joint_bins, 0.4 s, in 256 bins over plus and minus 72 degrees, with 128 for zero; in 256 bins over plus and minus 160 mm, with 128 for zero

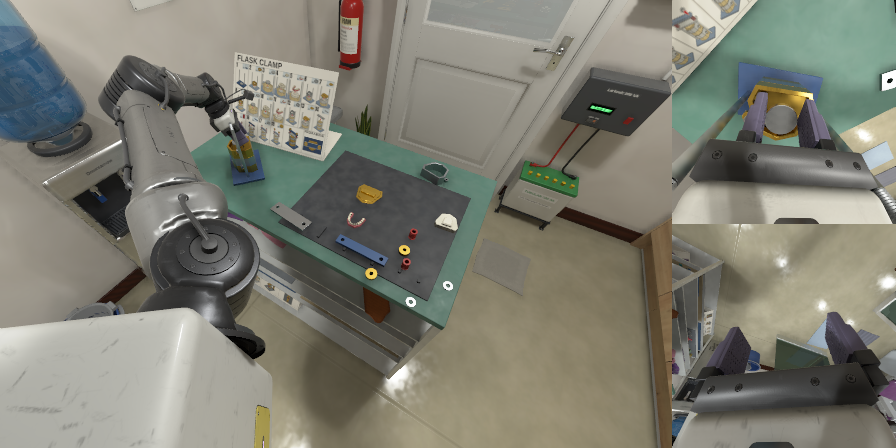R joints 100 62 -89 109 97 -97 47, 479 -336 299, 0 0 -100, 0 -100 0, 94. L joints 69 118 -124 48 -19 58 93, -52 886 136, 34 7 -94, 19 -98 0, 39. Torso joints 415. Base. Head 83 53. Camera 169 74 676, 7 60 -80, 99 -12 0

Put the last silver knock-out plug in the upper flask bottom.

128 128 128 128 128 128 128 255 134 126 121 125 129 127 127 80 128 128 128 128 128 128
